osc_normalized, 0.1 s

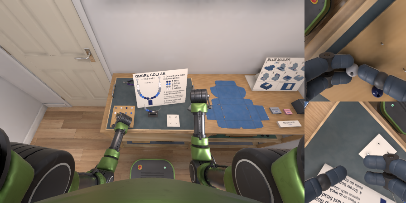R 480 -273 1028, -1 0 -100, -74 67 0, 20, tips 0 -19 129, 12 18 131, -12 18 131. L 436 226 817, 0 0 -100, 75 66 0, 5, tips 0 11 128, 12 -10 130, -12 -11 130. Base. Camera 99 0 1769, 50 1 -87, 1 -100 0

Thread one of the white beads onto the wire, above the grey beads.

[0.000, 0.000, 0.000, 0.000, 0.000, 0.000, 0.68, 0.000, 0.000, 0.000, 0.000, 0.000, 0.000, 0.000, 0.000, 0.000, 0.000, 0.000, 0.000, 0.000, 0.000, 0.000, 1.00, 0.000, 0.000, 0.000, 0.000, 0.000, 0.000, 0.000, 0.000, 0.000, 0.000, 0.000, 0.000]
